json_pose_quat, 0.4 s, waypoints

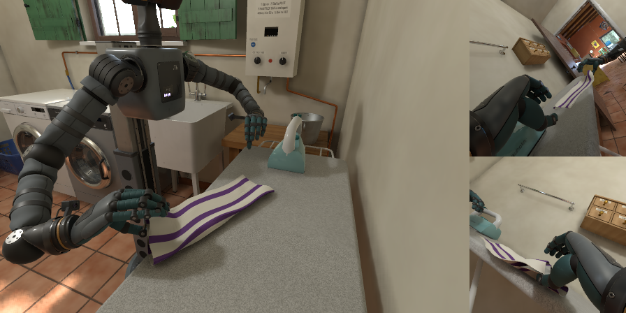R 337 -401 927, 77 49 -42, 35 22 91, 48, tips 15 14 125, 21 75 125, 4 78 125, -12 80 122, -28 90 109. L 393 15 949, 19 -78 -60, -14 58 -80, 35, tips 15 -21 124, 21 -72 125, 4 -72 125, -12 -72 122, -28 -75 109. Camera 607 -688 1230, -32 85 -42, 93 36 1
{"right": {"position": [0.337, -0.401, 0.927], "rotation": [0.259, 0.405, 0.738, 0.473], "gripper": 0.048, "thumb": [0.015, 0.014, 0.125], "index": [0.021, 0.075, 0.125], "middle": [0.004, 0.078, 0.125], "ring": [-0.012, 0.080, 0.122], "little": [-0.028, 0.090, 0.109]}, "left": {"position": [0.393, 0.015, 0.949], "rotation": [0.054, -0.105, 0.887, -0.446], "gripper": 0.035, "thumb": [0.015, -0.021, 0.124], "index": [0.021, -0.072, 0.125], "middle": [0.004, -0.072, 0.125], "ring": [-0.012, -0.072, 0.122], "little": [-0.028, -0.075, 0.109]}}

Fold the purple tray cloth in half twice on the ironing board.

{"right": {"position": [0.336, -0.402, 0.921], "gripper": 0.035, "thumb": [0.015, 0.020, 0.125], "index": [0.021, 0.067, 0.125], "middle": [0.004, 0.070, 0.125], "ring": [-0.012, 0.072, 0.122]}, "left": {"thumb": [0.015, -0.022, 0.124], "little": [-0.027, -0.074, 0.110]}}
